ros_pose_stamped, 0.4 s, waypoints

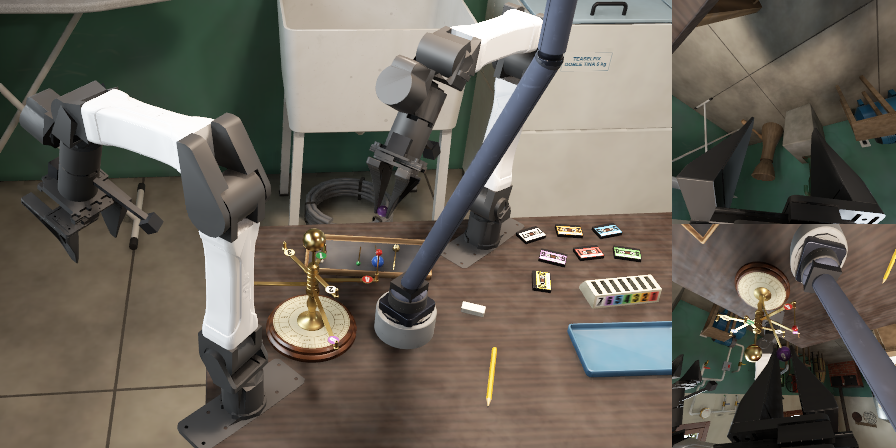R 55 14 223, -8 58 -81, -93 -33 -14, 17. L 348 349 162, 31 3 -95, -17 99 -2, 75. Camera -591 815 946, 55 -59 -59, -71 -70 4
right_pose: {position: {x: 0.0554, y: 0.0144, z: 0.2234}, orientation: {x: -0.790, y: 0.532, z: 0.204, w: 0.228}}
right_gripper: {position: 0.0168}
left_pose: {position: {x: 0.3484, y: 0.3494, z: 0.1625}, orientation: {x: -0.085, y: 0.984, z: 0.001, w: 0.156}}
left_gripper: {position: 0.0750}

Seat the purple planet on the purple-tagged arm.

right_pose: {position: {x: 0.0168, y: 0.1384, z: 0.2607}, orientation: {x: -0.708, y: 0.537, z: 0.317, w: 0.331}}
right_gripper: {position: 0.0154}
left_pose: {position: {x: 0.3484, y: 0.3494, z: 0.1625}, orientation: {x: -0.084, y: 0.984, z: 0.001, w: 0.157}}
